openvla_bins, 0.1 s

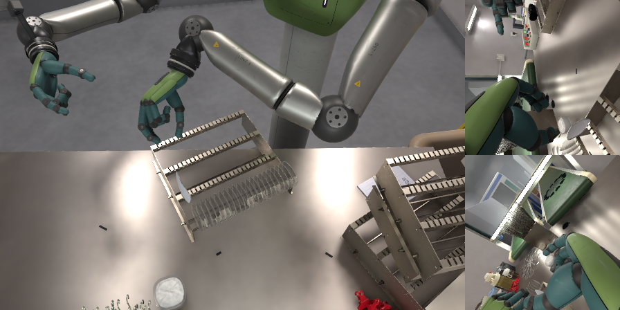R -324 -127 753, 91 38 -18, -42 82 -38, 52, tips 15 1 124, 15 92 125, 6 44 74, -10 40 66, -21 39 59. L -143 -45 795, 18 95 26, 94 -24 25, 33, tips 15 -23 125, 23 -71 125, 6 -71 126, -10 -41 66, -21 -39 60. Camera 840, 0 -57 -82

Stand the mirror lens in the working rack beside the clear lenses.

done
